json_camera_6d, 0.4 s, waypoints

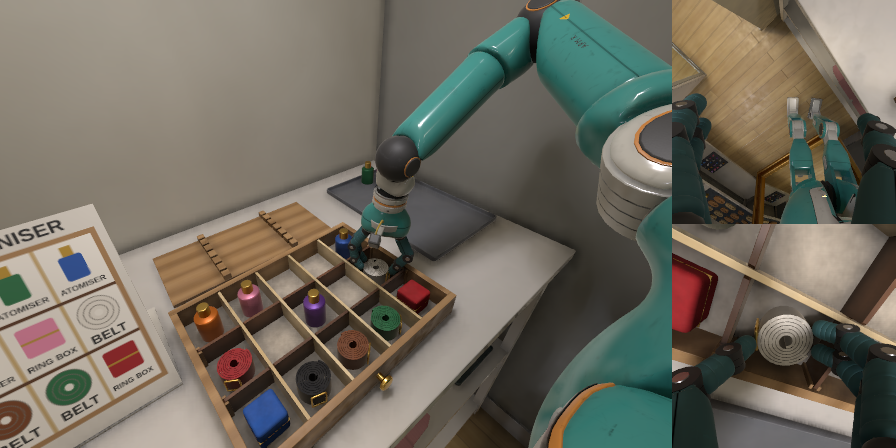R 85 83 627, -6 80 60, -94 -25 24, 48, tips 0 -33 145, 12 32 146, -12 32 146. L -165 307 28, 1 81 58, 7 -58 81, 126, tips 0 75 145, 12 -74 147, -12 -74 147. Base. Camera 1323, -2 -81 -58
{"right": {"position": [0.085, 0.083, 0.627], "rotation": [-0.344, 0.551, -0.760, -0.937, -0.252, 0.241], "gripper": 0.048, "thumb": [0.000, -0.033, 0.145], "index": [0.012, 0.032, 0.146], "middle": [-0.012, 0.032, 0.146]}, "left": {"position": [-0.165, 0.307, 0.028], "rotation": [-0.997, -0.033, 0.068, 0.074, -0.583, 0.809], "gripper": 0.126, "thumb": [0.000, 0.075, 0.145], "index": [0.012, -0.074, 0.147], "middle": [-0.012, -0.074, 0.147]}, "base": [0.000, 0.000, 0.000]}

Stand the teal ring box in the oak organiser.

{"right": {"position": [0.087, 0.079, 0.624], "rotation": [-0.344, 0.551, -0.760, -0.938, -0.246, 0.245], "gripper": 0.056, "thumb": [0.000, -0.036, 0.145], "index": [0.012, 0.036, 0.146], "middle": [-0.012, 0.036, 0.146]}, "left": {"position": [-0.165, 0.306, 0.027], "rotation": [-0.997, -0.035, 0.067, 0.075, -0.583, 0.809], "gripper": 0.126, "thumb": [0.000, 0.075, 0.145], "index": [0.012, -0.074, 0.147], "middle": [-0.012, -0.074, 0.147]}, "base": [0.000, 0.000, 0.000]}
